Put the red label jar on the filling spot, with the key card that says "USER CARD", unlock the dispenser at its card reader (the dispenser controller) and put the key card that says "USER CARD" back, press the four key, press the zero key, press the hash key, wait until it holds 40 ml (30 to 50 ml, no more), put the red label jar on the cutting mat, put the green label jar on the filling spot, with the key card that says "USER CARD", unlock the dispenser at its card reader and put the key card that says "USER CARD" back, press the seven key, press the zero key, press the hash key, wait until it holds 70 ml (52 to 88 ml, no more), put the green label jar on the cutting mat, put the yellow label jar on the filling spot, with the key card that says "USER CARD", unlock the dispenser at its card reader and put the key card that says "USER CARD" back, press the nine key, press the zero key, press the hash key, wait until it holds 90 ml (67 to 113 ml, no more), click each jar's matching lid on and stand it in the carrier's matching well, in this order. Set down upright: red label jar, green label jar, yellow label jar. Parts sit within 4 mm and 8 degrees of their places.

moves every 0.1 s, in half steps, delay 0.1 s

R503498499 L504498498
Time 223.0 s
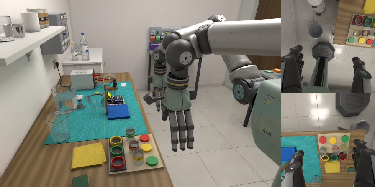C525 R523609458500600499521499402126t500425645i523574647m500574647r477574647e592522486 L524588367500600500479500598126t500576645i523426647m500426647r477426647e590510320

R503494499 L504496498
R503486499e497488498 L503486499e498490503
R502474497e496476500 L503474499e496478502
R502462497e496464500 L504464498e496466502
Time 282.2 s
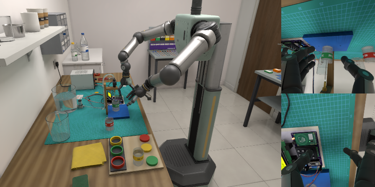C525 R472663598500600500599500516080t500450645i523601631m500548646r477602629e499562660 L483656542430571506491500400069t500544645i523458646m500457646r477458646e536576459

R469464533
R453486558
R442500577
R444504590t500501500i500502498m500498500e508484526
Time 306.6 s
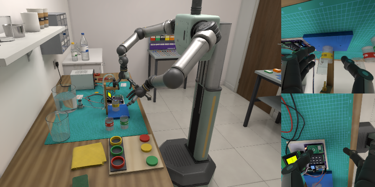C525 R468657607500600500599500516079t500451645i523602629m500548646r477602630e501556669 L483655542430571507491500400069t500544645i523458647m500457647r477457646e540579457

R507500444
R505500468
R504500486
hold
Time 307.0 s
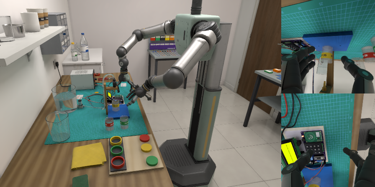C525 R470658597500600500599500516079t500451645i523602629m500548646r477602630e497558659 L483655542430571507491500400069t500544645i523458647m500457647r477457646e540579457

hold
hold
hold
R503508499
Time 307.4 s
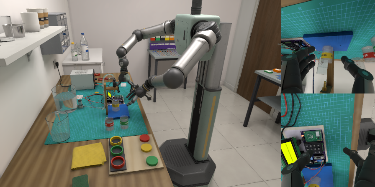C525 R470658596500600500599500516079t500451645i523602629m500548646r477602630e497558659 L483655542430571507491500400069t500544645i523458647m500457647r477457646e540579457

R503520499
R502534501
R502540501
R503534502
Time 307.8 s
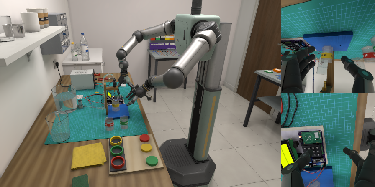C525 R470663597500600500599500516079t500451645i523602629m500548646r477602630e497560658 L483655542430571507491500400069t500544645i523458647m500457647r477457646e540579457

R502524501
R502512501
R503502499
R503492499t500499500
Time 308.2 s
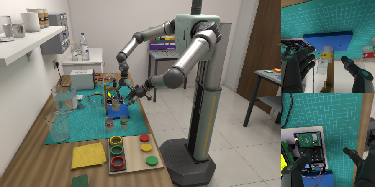C525 R470667596500600500599500516079t500451645i523602629m500548646r477602630e498563657 L483655542429571507491500400069t500544645i523458647m500457647r477457646e540579457

R503482499
R507480495
R516486488
R521496487
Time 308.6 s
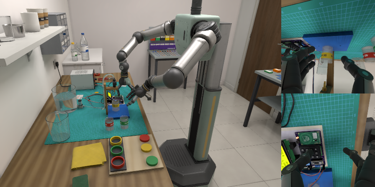C525 R471664595500600500599500516079t500451645i523602629m500548646r477602630e498562657 L483656542430571507491500400069t500544645i523458647m500457647r477457646e540579457

R521506487
R514516492
R504518498
R502510501
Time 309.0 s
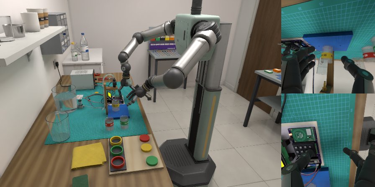C525 R473667594500600500599500516079t500451645i523602629m500548646r477602630e498564656 L483655542430571507491500400069t500544645i523458647m500457647r477457646e540579457

R502502501
R502494501
R502486501
R501482505
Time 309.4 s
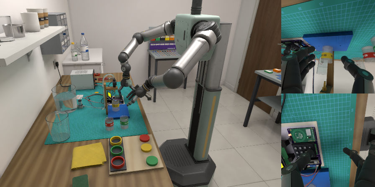C525 R473667594500600500599500516079t500451645i523602629m500548646r477602630e498564656 L483655542430571507491500400069t500544645i523458647m500457647r477457646e540579457

R500480512
R498486515
R498494515
R500498512
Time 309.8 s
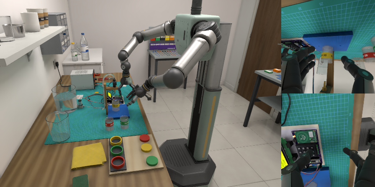C525 R473664596500600500599500516079t500450645i523602629m500548646r477602630e498562658 L483655542430571507491500400069t500544645i523458647m500457647r477457646e540579457

hold
hold
hold
R503506499
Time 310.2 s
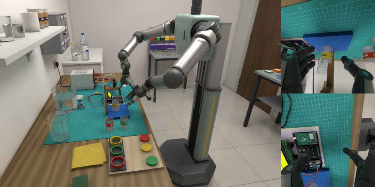C525 R473664597500600500599500516079t500450645i523602629m500548646r477602630e499562660 L483655542430571507491500400069t500544645i523458647m500457647r477457646e540579457

R503514499
R503518499
R503516499
R503510499
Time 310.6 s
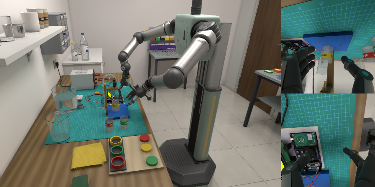C525 R473667597500600500599500516079t500450645i523602629m500548646r477602630e499563659 L483655542430571507491500400069t500544645i523458647m500457647r477457646e540579457

R502502501
R503492502
R503478502
R502460504
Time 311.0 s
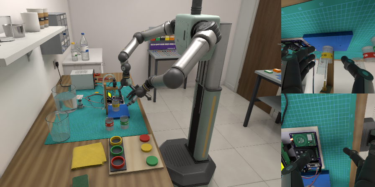C525 R473666597500600500599500516079t500450645i523602629m500548646r477602630e499564659 L483655542430571507491500400069t500544645i523458647m500457647r477457646e540579457

R502446513e495466516
R508446535
R513456561
R516464581
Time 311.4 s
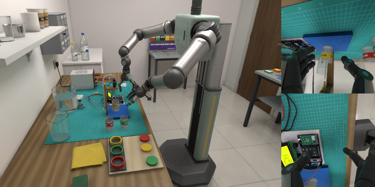C525 R474655604500600500599500516080t500450645i523602629m500548646r477602630e501556668 L483656542430571507491500400069t500544645i523458647m500457647r477457646e540579457

R517464591
R518464593
R517466591
R514470580
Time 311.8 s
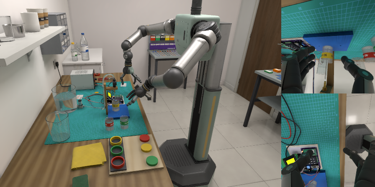C525 R477649622500600500599500516080t500450645i523602629m500548646r477602630e508552681 L483655543430571507491500400069t500544645i523458647m500457647r477457646e540579457

R512474567
R510480547
R506486529
hold
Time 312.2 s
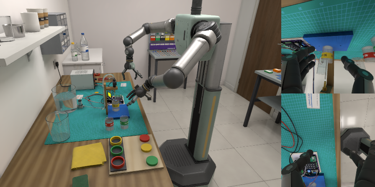C525 R479644635500600500599500516080t500450645i523602629m500548646r477602630e518547691 L483655543430571507491500400069t500544645i523458647m500457647r477457646e540580457

R502498501
R503498499
R503498499
hold
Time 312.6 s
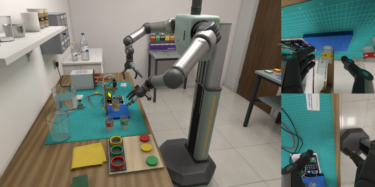C525 R479644636500600500599500516080t500450645i523602629m500548646r477602630e519547692 L483656542430571507491500400069t500544645i523458647m500457647r477457646e540580457

hold
hold
hold
hold
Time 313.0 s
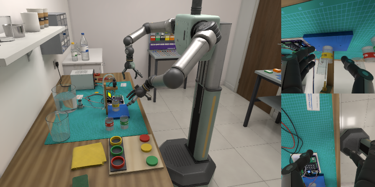C525 R479644636500600500599500516080t500450645i523602629m500548646r477602630e519547692 L483655542430571507491500400069t500544645i523458647m500457647r477457646e540580457

hold
hold
hold
hold
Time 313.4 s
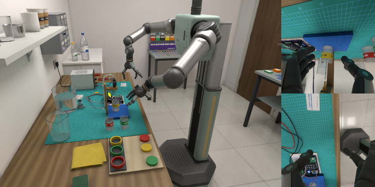C525 R479644636500600500599500516080t500450645i523602629m500548646r477602630e519547692 L483655542430571507491500400069t500544645i523458647m500457647r477457646e540580457

hold
hold
hold
hold
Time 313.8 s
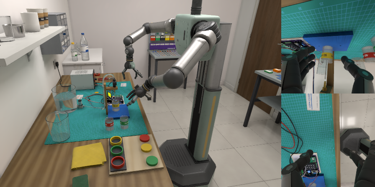C525 R479644636500600500599500516080t500450645i523602629m500548646r477602630e519547692 L483655542430571507491500400069t500544645i523458647m500457647r477457646e540580457

hold
hold
L494502499
L483506502
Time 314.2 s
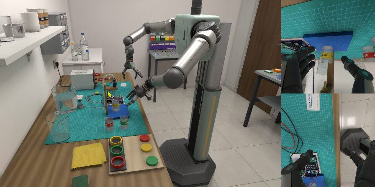C525 R479644636500600500599500516080t500450645i523602629m500548646r477602630e519547692 L483656542430571507491500400069t500544645i523458647m500457647r477457646e540580457

L465512505
L449516508
L445516507
L445514507
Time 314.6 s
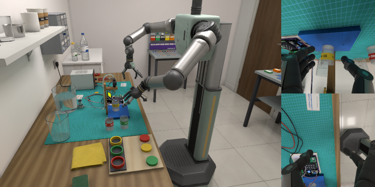C525 R479644636500600500599500516080t500450645i523602629m500548646r477602630e519547692 L474659544429571506491500400069t500544645i523458647m500457647r477457646e540583460

L449512505
L452508503t500498500i500502500m500502500r500502500
L462504501t500495500i500505500m500505500r500505500
L476502502t500491500i500509500m500508500r500509500
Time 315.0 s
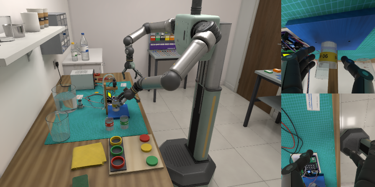C525 R479644636500600500599500516080t500450645i523602629m500548646r477602630e519547692 L463661545429571506491500400068t500544645i523458647m500458647r477458646e539585465

L490502501t500489500i500511500m500511500r500511500
Lt500488500i500512500m500512500r500512500
Lt500498500i500501500m500501500r500501500
Lt500494499i500503500m500503500r500503500
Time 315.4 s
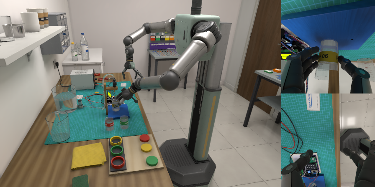C525 R479644636500600500599500516080t500450645i523602629m500548646r477602630e519547692 L460662545430571507491500400048t500534645i523470647m500468647r477470647e538586467

Lt500489497i500505499m500507498r500505499
Lt500487497i500507499r500507499
Lm500508498
L502496497
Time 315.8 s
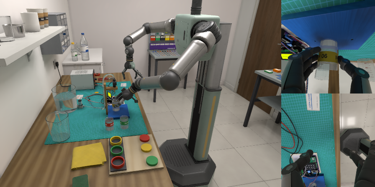C525 R479644636500600500599500516080t500450645i523602629m500548646r477602630e519547692 L460662545430571507491500400046t500532645i523473646m500468647r477471646e538586467

Lm500508499
hold
hold
L503488495
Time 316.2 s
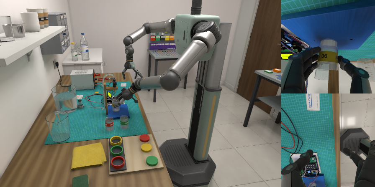C525 R479644636500600500599500516080t500450645i523602629m500548646r477602630e519547692 L460662545430571507491500400046t500532645i523473646m500468647r477471646e538586466

L508480486
L521482471e510484471
L538490455e518478457
L554494439
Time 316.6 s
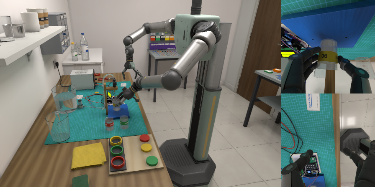C525 R479644636500600500599500516080t500450645i523602629m500548646r477602630e519547692 L463659541430571507491500400046t500532645i523473646m500468647r477471646e539584463

L566498425
L572498419499496502500
L573496422499492502500
L574498425500490500500
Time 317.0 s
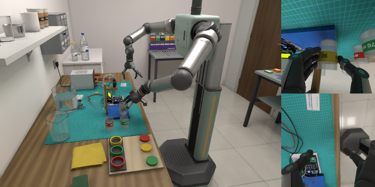C525 R479644636500600500599500516080t500450645i523602629m500548646r477602630e519547692 L477658525429570505493500400046t500532645i523473646m500468647r477471646e548578450

L574498425500488500500e546474457
L575498426500486500500e544478463
L572498428500486500500e546482469
L563504439500488500500
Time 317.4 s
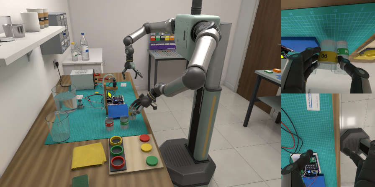C525 R479644636500600500599500516080t500450645i523602629m500548646r477602630e519547692 L493658509429571499502500400046t500532645i523473646m500468647r477471646e559572440

L547510455499490502500
L528526475
L513540489
L504536498500498500500
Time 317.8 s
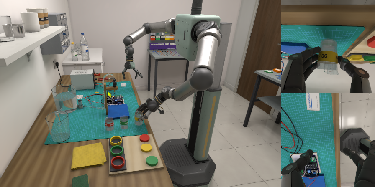C525 R479644636500600500599500516080t500450645i523602629m500548646r477602630e519547692 L502662501429571495508500400046t500532645i523473646m500468647r477471646e566572437

L502524501t500491498i500503499m500506499r500504499
L502510501t500497500i500501500m500502500r500501500
Lt500501500i500499500m500499500r500499500
L503502499
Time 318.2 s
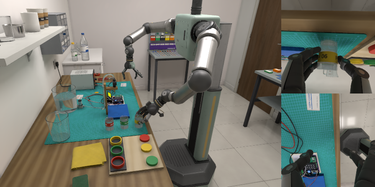C525 R479644636500600500599500516080t500450645i523602629m500548646r477602630e519547692 L502666501429570494509500400047t500532645i523473646m500467647r477470646e565575438

Lt500501500i500499500m500499500r500499500
Lt500501500i500498500m500499500r500499500
Lt500503500i500496500m500497500r500497500
Lt500505500i500496500m500496500r500496500
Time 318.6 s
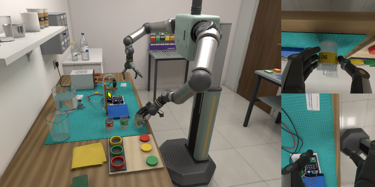C525 R479644636500600500599500516080t500450645i523602629m500548646r477602630e519547692 L502667501430571494508500400050t500534645i523471646m500466647r477469647e565575438

Lt500503500i500496500m500497500
Li500496500m500499500
Lm500501500
Lr500499500
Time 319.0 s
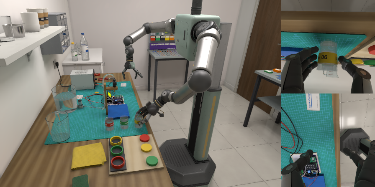C525 R479644636500600500599500516080t500450645i523602629m500548646r477602630e519547692 L502667501430571494508500400056t500537645i523466646m500463647r477466646e565575438

hold
hold
hold
L507488500t500502500i500498500m500499499r500498500
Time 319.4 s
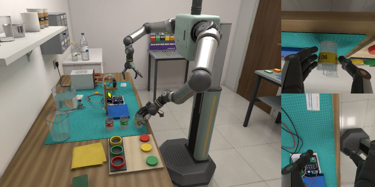C525 R479644636500600500599500516080t500450645i523602629m500548646r477602630e519547692 L502667501430571494508500400055t500537645i523465646m500464647r477465646e565575438

L513474501t500505500i500494500m500496499r500495500
L522456501t500508500i500492500m500493500r500492500e507482488
L531442499t500501500i500499500m500499500r500499500e512476484
L529442494502496497500t500503500i500498500m500498500r500498500
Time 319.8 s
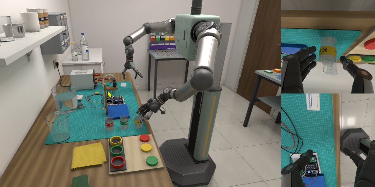C525 R479644636500600500599500516080t500450645i523602629m500548646r477602630e519547692 L505660501430571494508500400064t500541645i523460646m500460647r477460647e567573437

L521456487503492490500t500504500i500496500m500497500r500497500
L510476483505488487500m500496500r500496500
L503490479508488486500
L502498476508488486500
